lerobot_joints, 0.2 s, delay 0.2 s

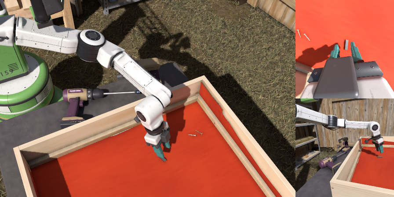R joints -73 73 86 53 -70 -64 -15, 847 454 82, 29 18 -94, 54 -84 0, 38. Torso joints 352. Camera 1314 104 1178, -52 30 -80, 45 89 4
{"j1.pos": -73.4, "j2.pos": 73.4, "j3.pos": 86.4, "j4.pos": 53.5, "j5.pos": -69.6, "j6.pos": -63.7, "j7.pos": -14.8, "grip.pos": 40, "t1.pos": 351.8}

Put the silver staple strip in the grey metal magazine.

{"j1.pos": -73.2, "j2.pos": 71.9, "j3.pos": 86.5, "j4.pos": 52.5, "j5.pos": -68.5, "j6.pos": -62.2, "j7.pos": -14.5, "grip.pos": 40, "t1.pos": 351.8}
